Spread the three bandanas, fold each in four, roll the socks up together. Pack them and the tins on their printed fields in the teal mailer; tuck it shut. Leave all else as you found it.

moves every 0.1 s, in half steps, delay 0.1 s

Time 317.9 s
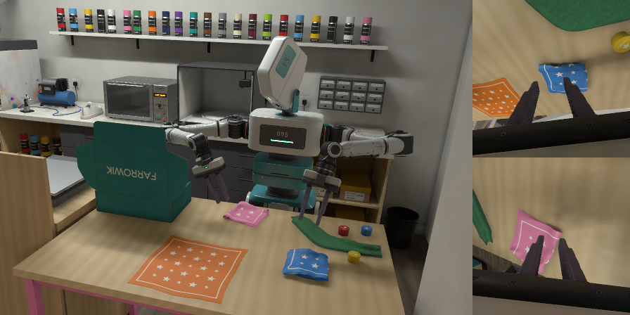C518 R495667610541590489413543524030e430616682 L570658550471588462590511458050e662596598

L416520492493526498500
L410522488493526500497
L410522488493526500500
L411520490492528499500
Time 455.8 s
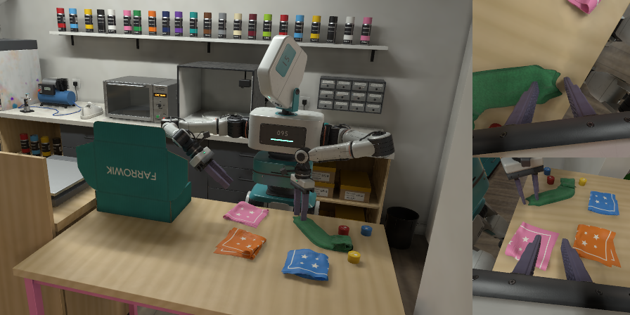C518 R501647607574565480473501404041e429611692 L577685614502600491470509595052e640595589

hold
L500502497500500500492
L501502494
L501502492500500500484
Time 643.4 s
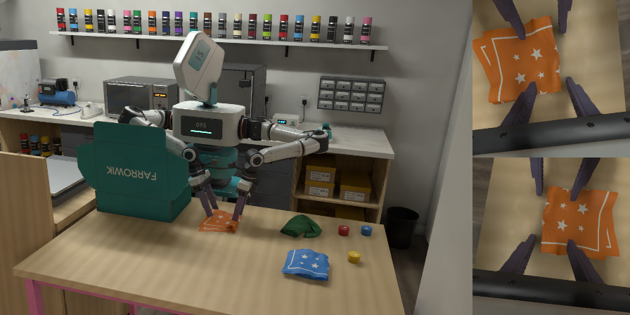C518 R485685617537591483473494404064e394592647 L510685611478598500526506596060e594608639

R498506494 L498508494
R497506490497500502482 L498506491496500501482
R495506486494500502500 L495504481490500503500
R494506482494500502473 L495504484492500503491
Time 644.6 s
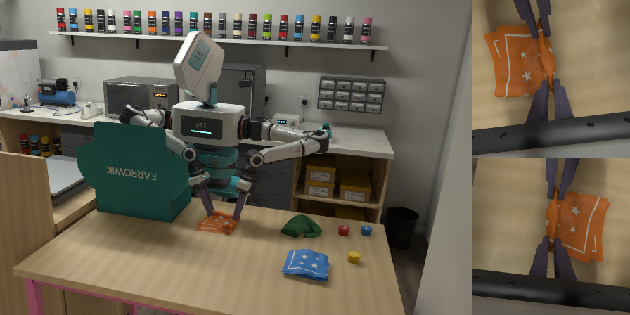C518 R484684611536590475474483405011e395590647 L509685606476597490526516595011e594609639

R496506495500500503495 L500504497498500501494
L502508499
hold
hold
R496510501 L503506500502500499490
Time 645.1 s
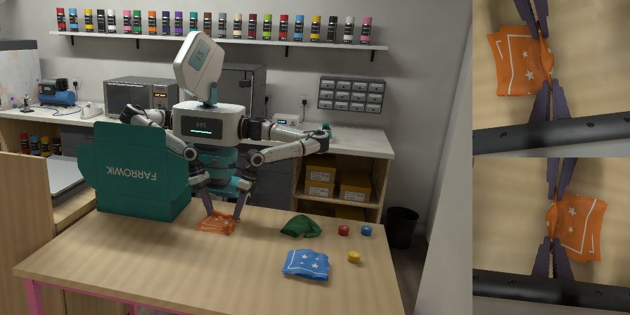C518 R484683610535590473475482405007e395590647 L508685605475596489526518595006e594609640

hold
hold
hold
L504510505
L504508505
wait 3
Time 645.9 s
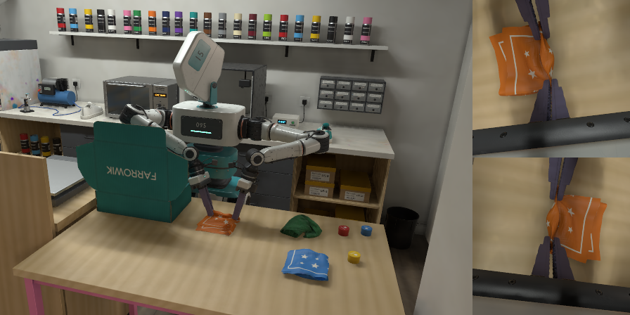C518 R484683610535590473474481405007e396590647 L508684605474596488526519595004e595609640

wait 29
L504508505
hold
hold
hold
L504510505
hold
hold
L504508505
hold
hold
hold
R496504501503502500500 L504502502
R494496499 L504494502503498498500
R493484498504500502490 L502482499
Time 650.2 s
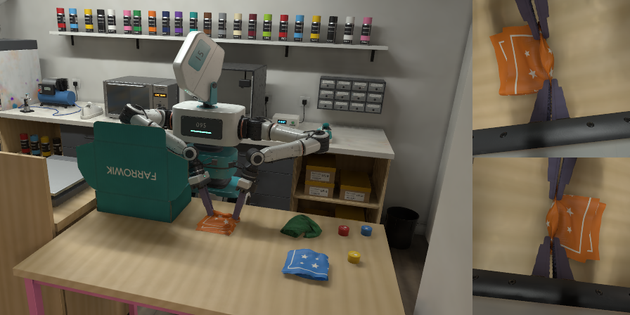C518 R484683610535590473474482405006e395589647 L508684605475596489526518595003e595609640

R495470494 L501470494503500498500
R496456491 L498456491
R494446492500502500500 L496446491
R492438493 L496438491500500497500
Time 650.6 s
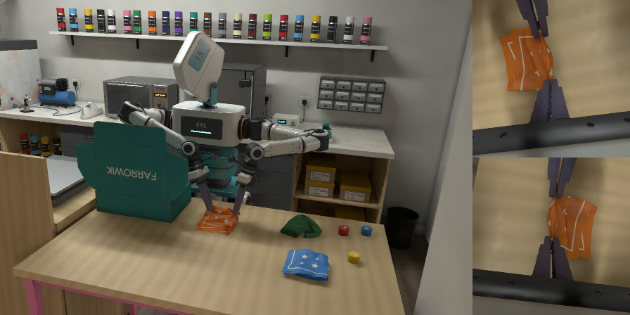C518 R483675609535590474474483405005e394587648 L508676603475596490526516595003e594607639

R492432493 L494432492
R492428493 L494428495
R491426494 L494426495
R488424497 L489426499
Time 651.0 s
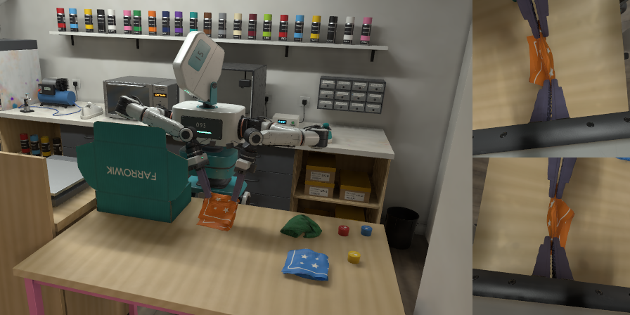C518 R481660607535590474473483405005e390581651 L506660602476597490526516595003e592603637

R484426502 L483426501500498500500
R478426507 L476424505e478466481
R473424511e476466531 L472424509e474460479
R468424514 L468426514497500500500
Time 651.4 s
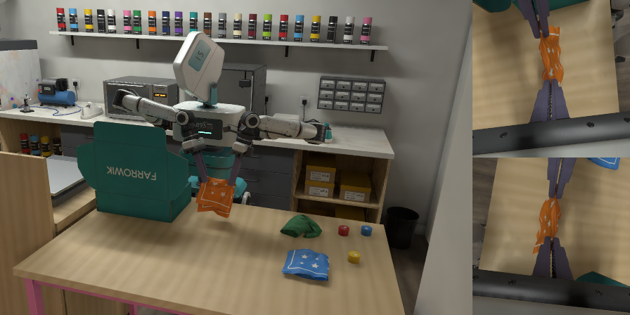C518 R477643608535590474473483405005e386575656 L502643603476597490526516595003e588597633

R463428518498500501500 L465430517
R457436520 L458436517
R451444518 L449444519
R439458519 L437460520498500501500
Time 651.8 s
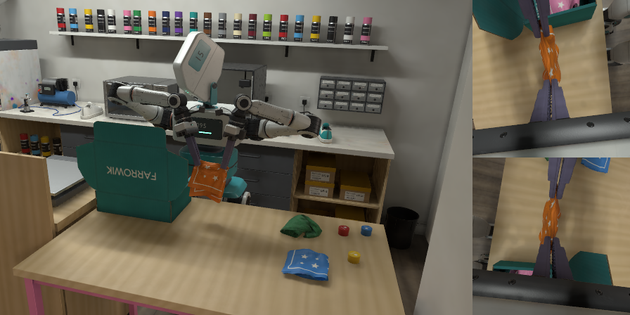C518 R468628612534590473473482405005e379569663 L493628606476597489526517595003e580589628

R429472522498500501500 L427474520e442462474
R420484524 L419484522498500501500e435462474
R414492526498500501500 L413492524e428466475
R411496525 L410496524497500502500
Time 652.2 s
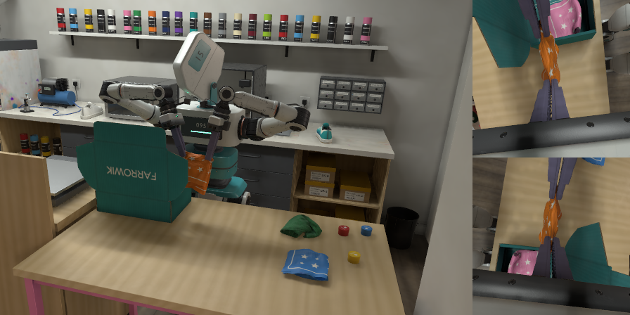C518 R452622617534590472473481406005e367570673 L477623611476596488526518595003e567580622

R411496525498498501500 L408498525
R410498524e446524564 L410498524
R410500524500500503500 L411500522498502501500
R416502522497500502500 L415504520497502502500
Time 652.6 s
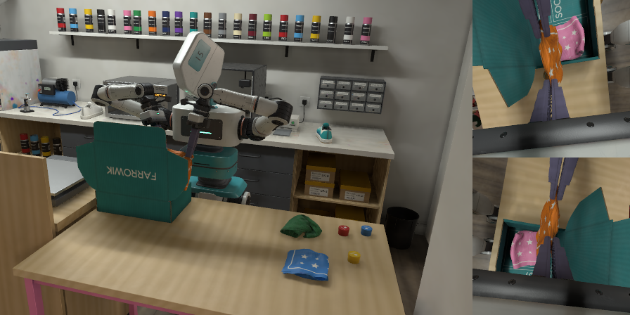C518 R432621622534589471474480406005e353576687 L457622617476596487526519595003e548574617

R421510515495500504500 L420510514494500502500
R431522505494500502500 L431522505492500503500
R444532495492500503500 L444534495491500504500
R457544487489500506500 L459544486489500506500
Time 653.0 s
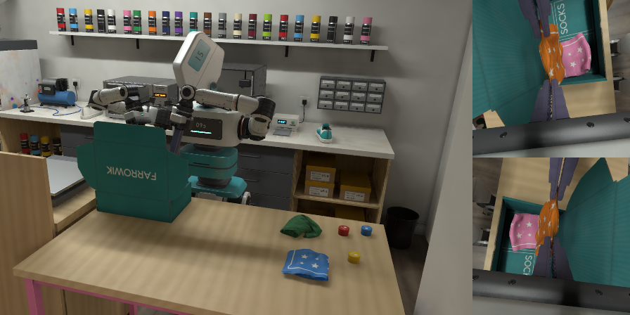C518 R415624625533588467474475407005e345584699 L440626619475595482526524594003e531572617

R469550483486500505500 L471550482486500505500e483508498
R481552482485500504500 L481554482485500504500
R488552481487500503500e492520516 L488552481485500504500
R491548482488500504500 L493548485488500504500
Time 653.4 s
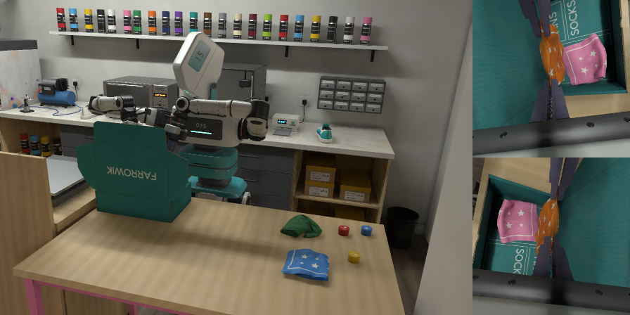C518 R409636622530586459475466409005e341591705 L434637615472592473525534591003e526574616

R493542485490500503500 L497542487492500503500
R497532490491500502500 L497532490494502502500
R498520494 L500520493494502502500
R499510498498500501500 L500510497
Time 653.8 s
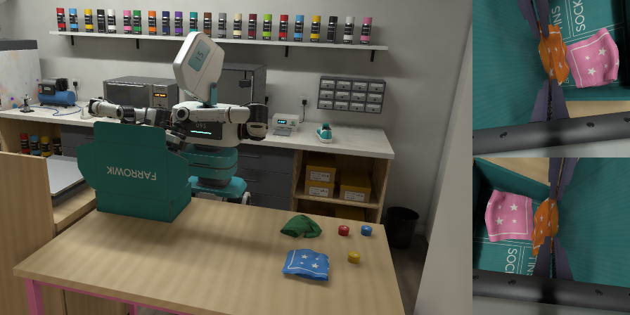C518 R408644619529584453476459412005e340594707 L433645612470590468525540588003e525577614

hold
R499500498 L500500500
hold
hold
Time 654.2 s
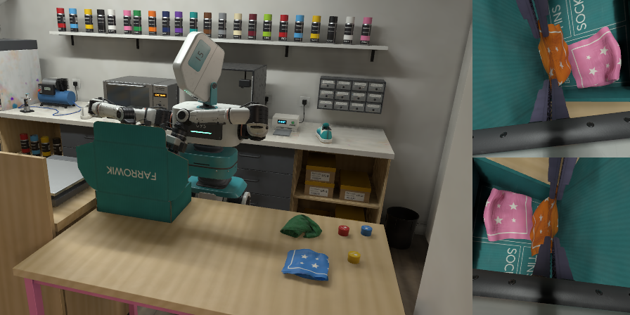C518 R408645618529584453476459412005e340595707 L433646612470589467524541588003e525578614

R500500500498500501500
hold
hold
hold
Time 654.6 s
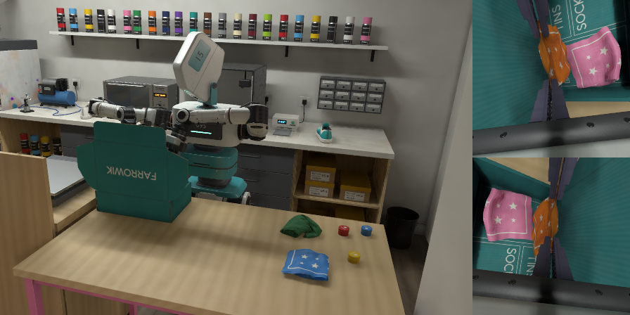C518 R408645618528583453476459412005e340595707 L433646612470589467524541588003e525578614

hold
hold
hold
hold
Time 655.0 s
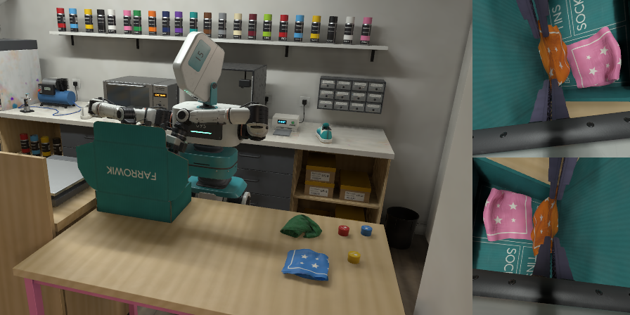C518 R408645618528583453476459412005e340595707 L433646612470589467524541588003e525578614

hold
hold
hold
hold
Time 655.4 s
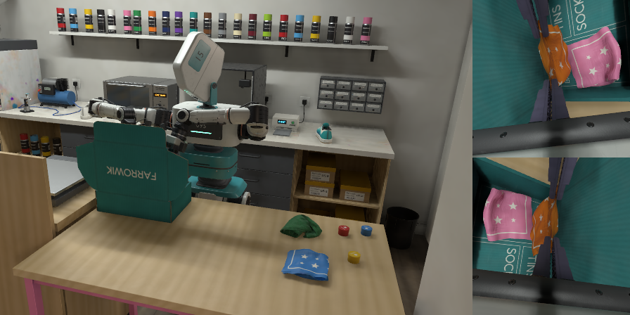C518 R408645618528583453476459412005e340595707 L433646612470589467524541588003e525578614

hold
hold
hold
hold
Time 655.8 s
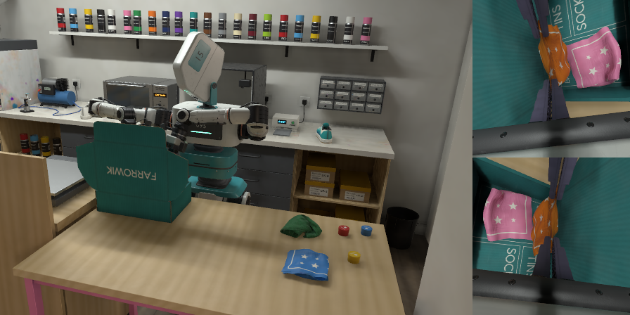C518 R408645618528583453476459412005e340595707 L433646612470589467524541588003e525578614

hold
hold
hold
hold
hold
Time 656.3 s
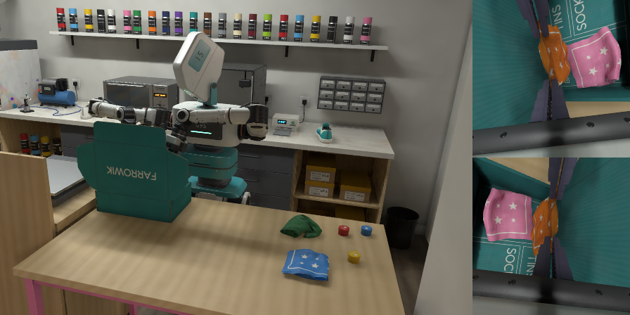C518 R408645618528583453476459412005e340595707 L433646612470589467524541588003e525578614

R501506502 L500504500
R501514502 L503512500
R503522500 L504520502
R504526502 L504524505
R506530505500500497500 L506528508502498499500
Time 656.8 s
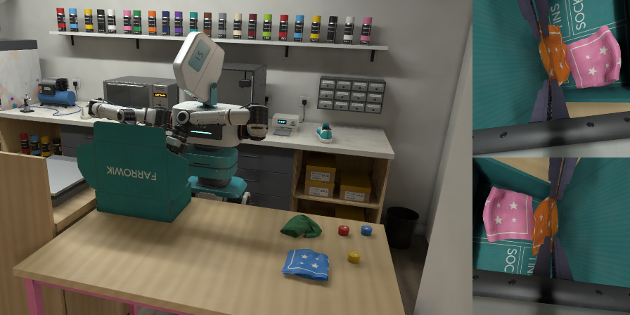C518 R409648618528584453476459412005e340596707 L433649612470589467524541588003e525579614

R507534510 L506532511
R507534515502500499500 L505532514503500500500
R508532517503500500500 L509530518
R509528518503500500500 L510528520503500500500
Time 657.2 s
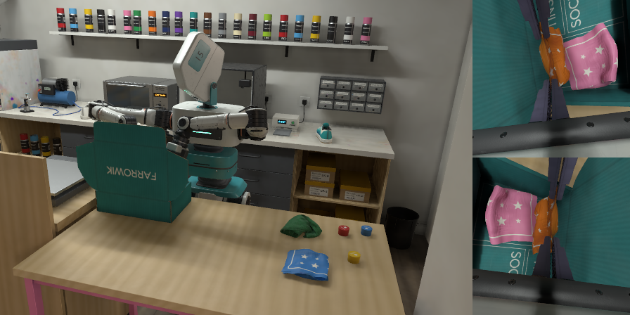C518 R410655620530584454475460412005e340598707 L435655615470590468524540589003e525581612

R510530520504500499500 L510530520504500499500
R510530523504500499500 L509530521506500498500
R510530523504500499500e500502503 L510530523506500498500
R508530524506500498500 L511530524506500498500e496506498
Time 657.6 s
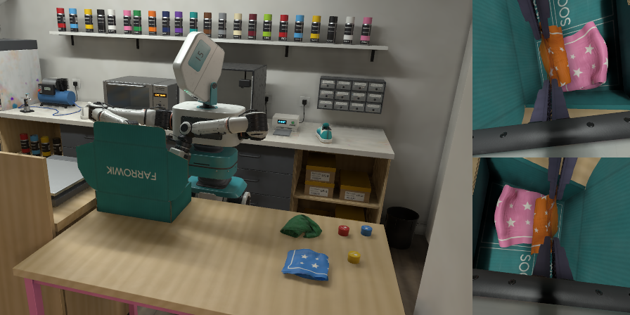C518 R412661625530585456475462411005e339600708 L437662619471591471524537590003e525585611

R508528524508500497500 L509530526506500498500
R509530526509500498500 L508528524508500497500
R511530524509500498500 L511528524509500498500
R511528524509500498500 L511528524509500498500
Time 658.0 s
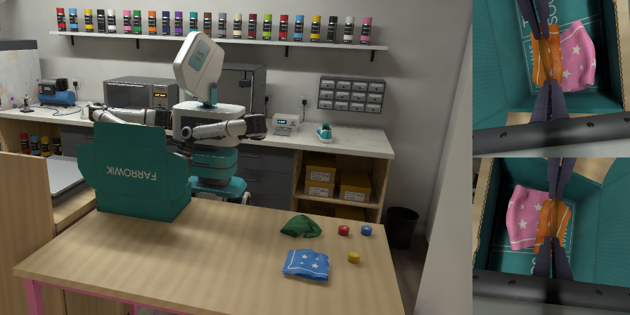C518 R414668630531586461474468409005e339601708 L439668624472593475525532592003e524587611

R509526526509500498500 L509528526510500497500
R507524525509500498500 L508524527510502497500
R507524522510500497500 L508522524509500498500
R506518518 L506518518506500498500
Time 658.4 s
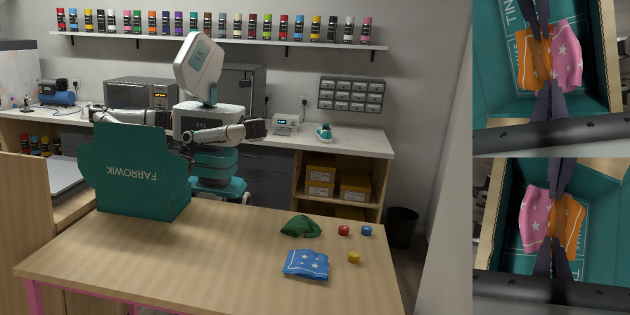C518 R416674636533588466474474407005e339603708 L441674630474595482526525594003e524591610

R504512512504498499500 L504512512506500498500
R503506508
R501502502502500499500 L501502502
hold
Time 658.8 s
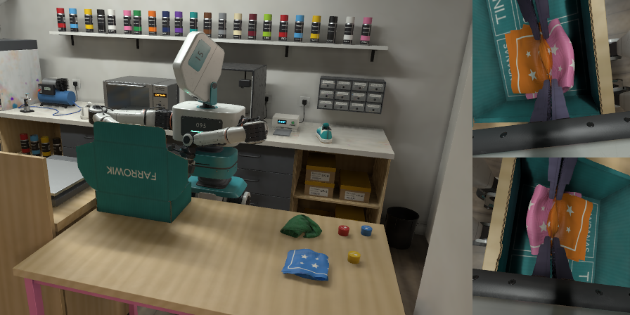C518 R417677638534589470474478406005e339604707 L442677633475596486525521595003e524593609

hold
hold
R501494502498500501500 L501494502497500500500
R500488503497500502500 L501488502494500502500
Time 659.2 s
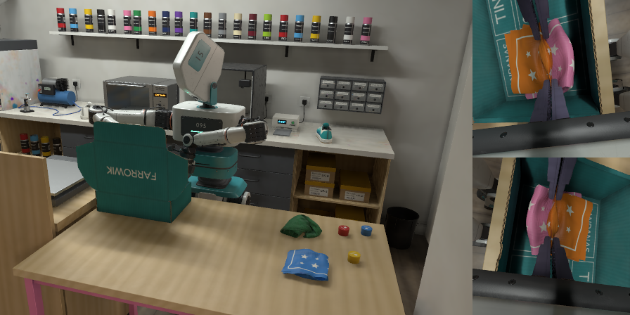C518 R417677638534589470474479406005e339604708 L442677633475596486525520595003e524593609

R500480503492500503500 L501480502491500502500
R500474503490500503500 L501476502490500503500
R501472504490500503500 L501474504488502504500
R501474504490500503500 L502474503488502504500
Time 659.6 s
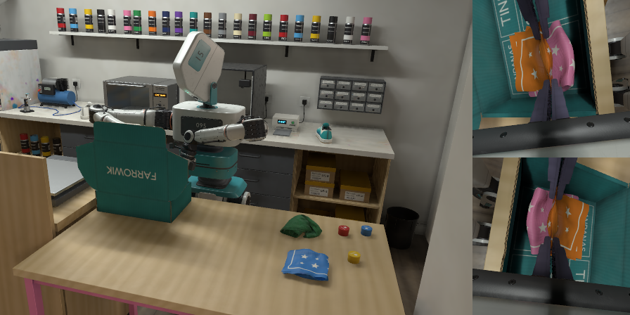C518 R417673639532588465474473407005e339603710 L442673633473594480525527593003e523590610

R500482500 L501478502491500502500
R499492498496500501500 L500486503493500500500
R499498498 L500492500
hold
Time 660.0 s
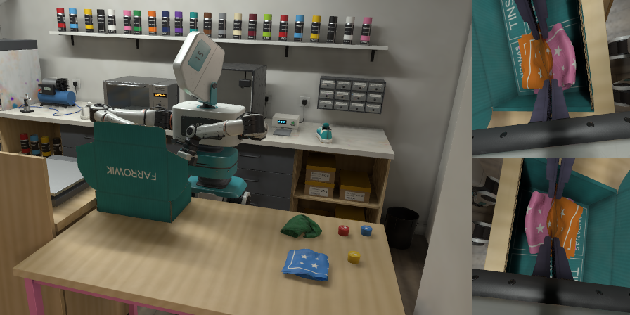C518 R418669639531587461475468409005e338603713 L443669634471592474525534591003e522586611

L500500500
hold
hold
hold
R499492496 L499492496
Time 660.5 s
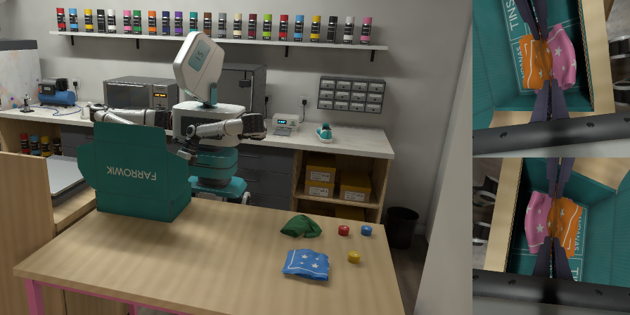C518 R418669639531586460475467409005e338603713 L442668634471592473525534590003e521586611

R497480490498500501500 L497482490
R495468484497500502500 L494470482498500501500e510478507
R493458478494498502500 L492460476496498501500
R491454474494498502500e502480499 L492454473496500501500
